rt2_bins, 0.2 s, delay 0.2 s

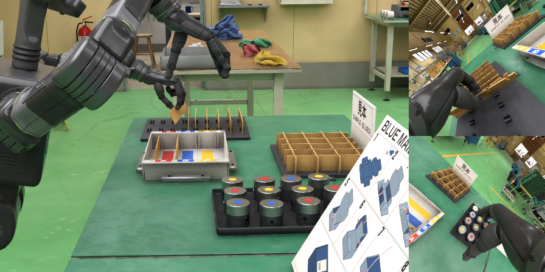R 447 -226 275, 0 0 -100, 100 0 0, 96, tips 15 -12 123, 21 106 124, 4 106 125, -13 107 122, -28 104 102. L 481 371 75, 35 -6 -93, -91 21 -36, 0, tips 14 -37 124, 20 -50 123, 5 -51 124, -10 -40 66, -21 -39 60. Base. Camera 233 -1532 486, 17 95 -26, 98 -18 -2

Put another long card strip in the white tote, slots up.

0 128 128 128 128 128 128 0 128 128 128 128 128 128 128 128 128 128 128 128 128 128 128 129 92 132 131 134 128 255 128 130 129 130 119 132 127 124 129 128 128 128 128 128 128 128 128 128
